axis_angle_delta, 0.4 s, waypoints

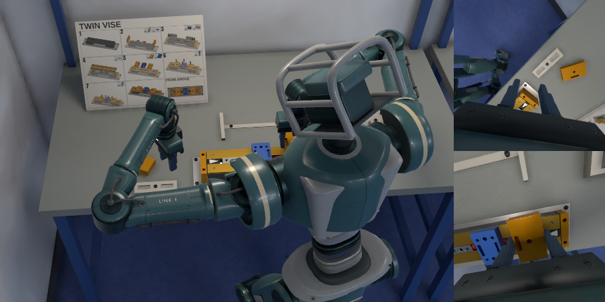R 313 -61 96, 0 0 -100, -30 -95 0, 56. L 332 330 179, 0 -1 -100, 98 19 0, 39. Base. Camera -687 597 1409, 60 -26 -75, -41 -91 -1

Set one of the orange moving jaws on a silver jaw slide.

right position: -1.9 1.2 -0.9; rotation: 0.12 0.16 -0.98 2.2; gripper: 4.5
left position: 0.0 0.0 0.0
base: 0.0 0.0 0.0
